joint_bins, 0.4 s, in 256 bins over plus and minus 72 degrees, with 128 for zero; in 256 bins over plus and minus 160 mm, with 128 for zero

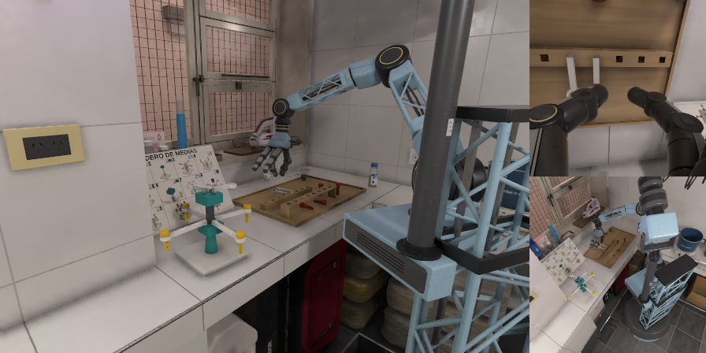R joints 24 49 59 92 -35 66 -75, 719 202 153, -12 11 -99, -44 88 16, 22, tips 0 -24 176, 30 124 157, 0 22 178, -30 125 157. Torso joints 501. Base. Camera -502 727 503, 90 -34 -27, -35 -94 1

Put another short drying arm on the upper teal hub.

130 136 124 121 124 130 120 37 128 128 128 128 128 128 128 128 128 128 128 128 129 128 128 128
